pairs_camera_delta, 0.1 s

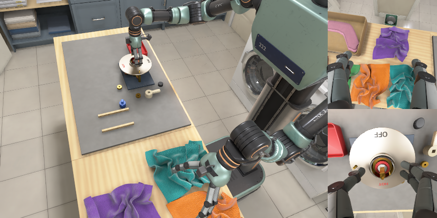R -149 -269 1235, -7 62 78, 35 75 -56, 77, tips 0 -47 145, 12 47 146, -12 47 146. L 69 234 659, -58 69 44, -45 -72 54, 126, tips 0 75 145, 12 -74 147, -12 -74 147. Base. Camera 933, 7 -62 -78

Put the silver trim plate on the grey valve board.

R: position x=-2 y=+7 z=+10 rotation rx=+0.0 ry=+0.0 rz=+0.0 grip=-5 thumb thumb_x=+0 thumb_y=+0 thumb_z=+0 index index_x=+0 index_y=-6 index_z=+0 middle middle_x=+0 middle_y=-6 middle_z=+0 | L: position x=+0 y=+0 z=+0 | base forward=+0 left=+0 turn_left=+0.0
